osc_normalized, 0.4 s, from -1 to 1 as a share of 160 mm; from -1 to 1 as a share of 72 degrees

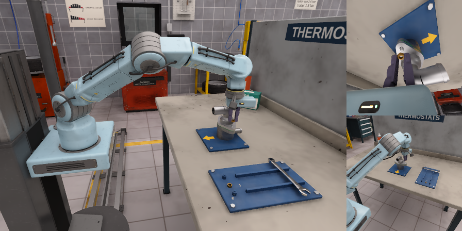R 675 -141 119, 0 1 -100, -96 28 0, 12. Base. Camera 312 -816 440, 17 90 -39, 98 -19 0

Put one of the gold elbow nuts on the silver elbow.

[-0.007, 0.002, -0.053, 0.000, 0.000, 0.000, 1.00, 0.000, 0.000, 0.000]
